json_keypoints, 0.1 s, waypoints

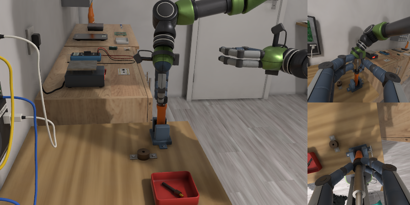R 521 -69 144, 1 0 -100, -1 -100 0, 19, tips 0 -20 144, 12 13 145, -12 20 146. L 357 -4 301, 93 -37 -2, -37 -93 -1, 22, tips 0 20 146, 12 -19 147, -12 -19 146. Camera 543 773 491, 0 -92 -40, -100 -1 4
{"right": {"points": [520.6, -68.9, 264.0, 521.6, -48.9, 144.1, 521.1, -88.4, 144.0], "thumb": [0.0, -20.2, 143.6], "index": [11.5, 13.1, 145.3], "middle": [-11.5, 19.6, 146.4]}, "left": {"points": [245.5, 39.4, 303.2, 349.5, -23.9, 300.5, 364.8, 15.0, 301.0], "thumb": [0.0, 20.0, 145.6], "index": [11.5, -18.9, 146.5], "middle": [-11.5, -18.7, 146.3]}}

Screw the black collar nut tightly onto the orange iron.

{"right": {"points": [516.8, -69.5, 263.2, 517.3, -46.9, 143.3, 516.6, -91.4, 143.1], "thumb": [0.0, -23.5, 143.9], "index": [11.5, 16.8, 144.8], "middle": [-11.5, 22.7, 146.6]}, "left": {"points": [244.3, 38.8, 303.4, 348.3, -24.5, 300.8, 363.6, 14.5, 301.3], "thumb": [0.0, 20.8, 145.3], "index": [11.5, -19.0, 146.5]}}
